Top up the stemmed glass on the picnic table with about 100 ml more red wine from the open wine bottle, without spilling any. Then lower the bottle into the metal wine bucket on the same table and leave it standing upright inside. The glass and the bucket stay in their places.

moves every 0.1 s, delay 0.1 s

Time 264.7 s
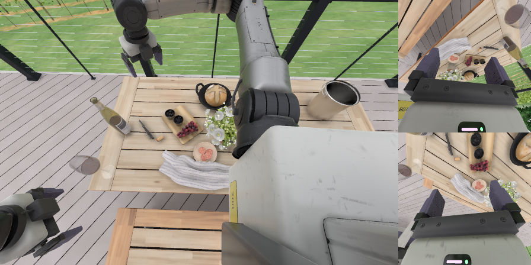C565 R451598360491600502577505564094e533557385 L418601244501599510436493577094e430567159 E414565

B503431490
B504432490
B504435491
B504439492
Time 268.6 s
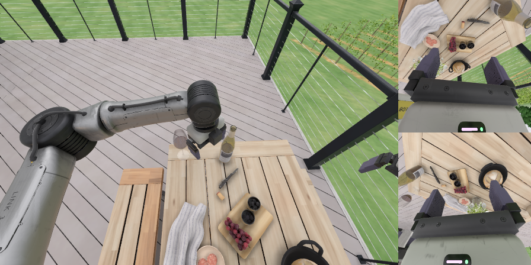C554 R621601280502600509564505424094e648560199 L505604312510599499576493565094e421570299 E504554

R502504503502500499500
R503508506504500499500
R504513509505500498500e501512501
R506517512506500498500e501510500
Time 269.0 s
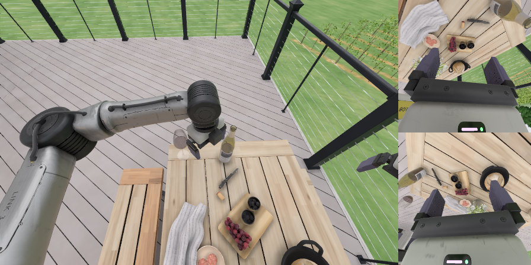C554 R623604283504599514565508424094e648564199 L505604312510599499576493565094e421570299 E504554

R506521515508500497500e501515501
R505524518510500496500e501523501
R503526521512498496500e501525504
R501528525513497495500e499528507
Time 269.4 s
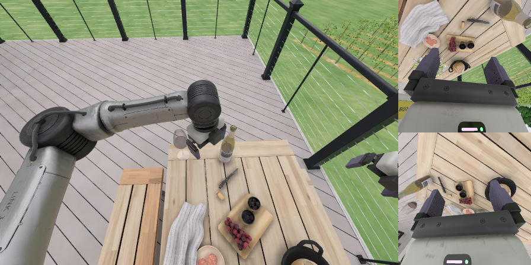C554 R625613289508597525565514425094e648570200 L505604312510599499576493565094e421570299 E504554

R496529528514495494500e498528510
R490529531516493494500e497529510
R484528533517491494500e495531513
R476527535517489494500e494532515
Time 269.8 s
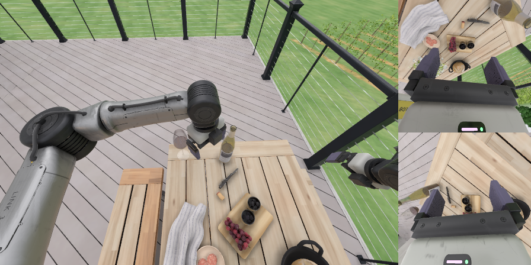C554 R622626303513587549574524438094e647586205 L505604312510599499576493565094e421570299 E504554

R470529535517489493500e491533520
R467537532514491493500e488536524
R469547527509495493500e485536527
R471556521504500493500e481537530
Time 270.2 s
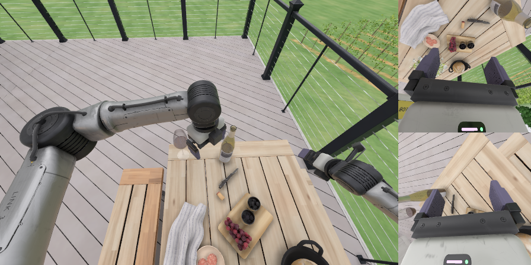C554 R609642317514574566584526453094e642601215 L505604312510599499576493565094e421570299 E504554

R471559517502503492500e477537531
R467559514502503490500e474535533
R462553513504501489500e472530534
R458545513506499489500e471526534
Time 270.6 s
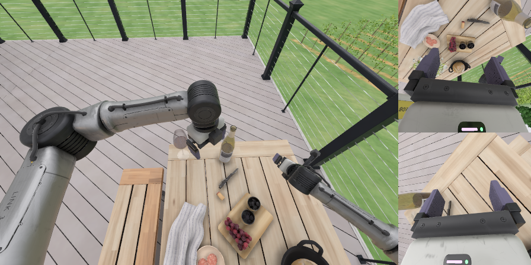C554 R595667323525569568586517451094e631615229 L505604312510599499576493565094e421570299 E504554

R455537512508497489500e470523533
R452530511510494489500e469519532
R451522510511492489500e469515530
R451516510512491490500e470512529
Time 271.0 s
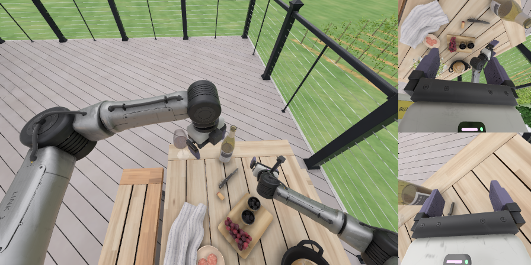C554 R577679328530556577590509458094e621622239 L505604312510599499576493565094e421570299 E504554

R451511508513489492500e471509527
R452506506514488493500e472507524
R455502505513488494500e474505521
R460500504512489495500e476503519
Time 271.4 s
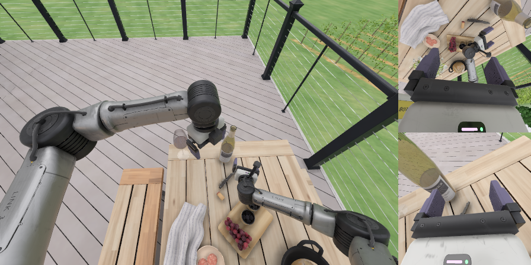C554 R554683331521534592597504477094e606627253 L505604312510599499576493565094e421570299 E504554

R465499502511490496500e479501516
R469498500510490496500e482501513
R474498500508492497500e486500511
R481498500506494498500e490500508
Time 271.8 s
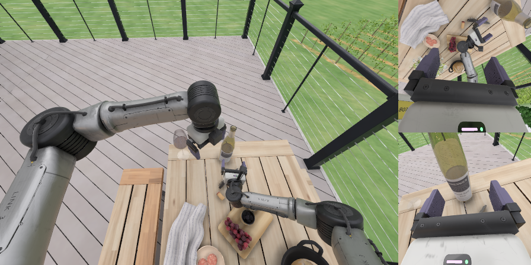C554 R541683332509519598600501491094e598628259 L505604312510599499576493565094e421570299 E504554

R487498500504495499500e494500505
R494499500e497499502
hold
hold
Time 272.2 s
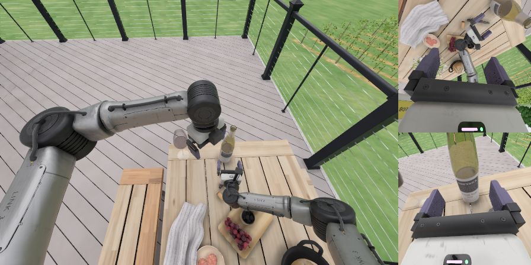C554 R537682332505515599600500495094e596627261 L505604312510599499576493565094e421570299 E504554

hold
hold
R501502503
R501506508
R502513519
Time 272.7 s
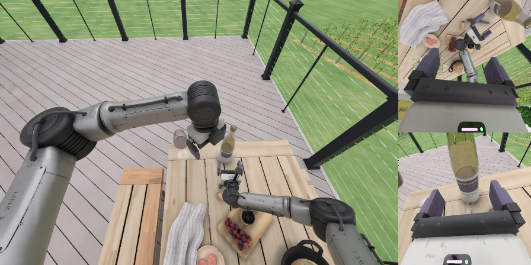C554 R537683333505515599600500495094e595628261 L505604312510599499576493565094e421570299 E504554

R503519530
R503519535
R503515534
R503510531
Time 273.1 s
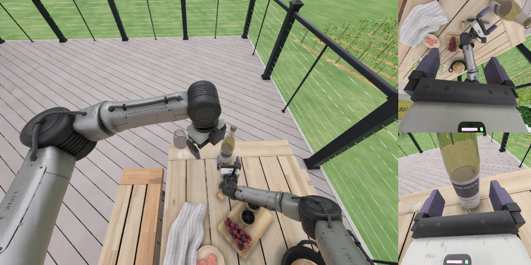C554 R539689344505515599600500495094e588630263 L505604312510599499576493565094e421570299 E504554

R502505529
R501502527
R501502523
R500502515
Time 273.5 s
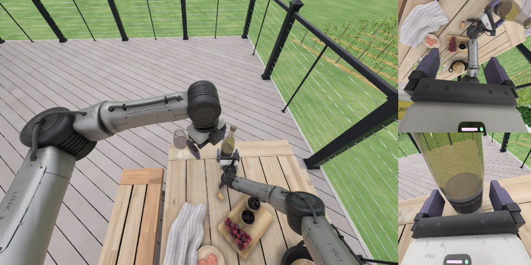C554 R539693358505515599600500495094e577631267 L505604312510599499576493565094e421570299 E504554

R500501508
hold
hold
hold
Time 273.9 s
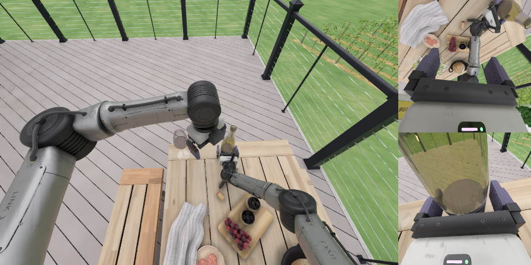C554 R540693361505515599600500495094e575631268 L505604312510599499576493565094e421570299 E504554

R500500500500500500460
R500500500500500500460
R500500500500500500460
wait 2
R500500500500500500460
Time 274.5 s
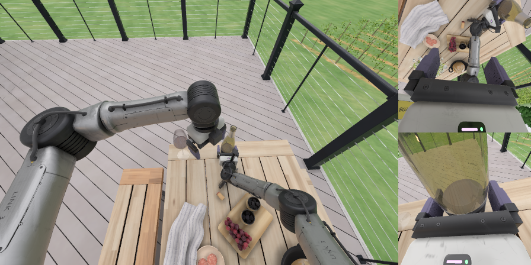C554 R540693361505515599600500495081e575631268 L505604312510599499576493565094e421570299 E504554

R500500500500500500460
R501500500500500500490
R501500500500500500490
R501500500500500500490
